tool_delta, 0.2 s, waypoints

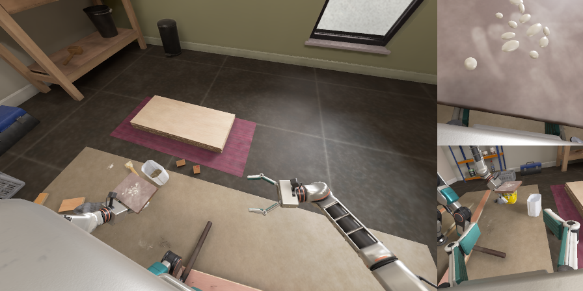R 133 632 179, -97 23 8, 8 -3 100, 122. L -439 840 199, 29 80 53, 88 0 -48, 90. Head 23 56. Camera 1036, 0 83 56, 100 0 0

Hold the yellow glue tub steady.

R508512507492504502500 L571512498485501519486 E500500
